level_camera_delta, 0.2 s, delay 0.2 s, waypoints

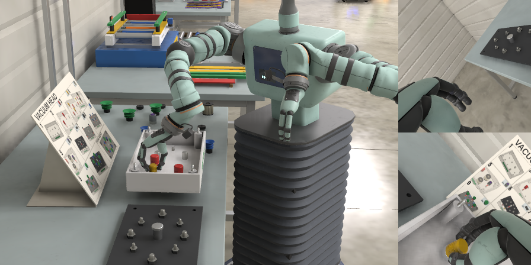R -127 667 1428, 0 100 0, -100 0 -2, 19, tips 14 25 104, 21 56 105, 5 57 105. L 222 532 1336, 0 100 0, 24 0 97, 35, tips 13 -15 104, 20 -63 105, 5 -63 105. Base. Camera 750, 0 37 93, 100 0 0

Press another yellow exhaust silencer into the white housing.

R500497499501500500511t499493500i499505500m501505500 L500500500500500500501t500500500m500499499 B500500501
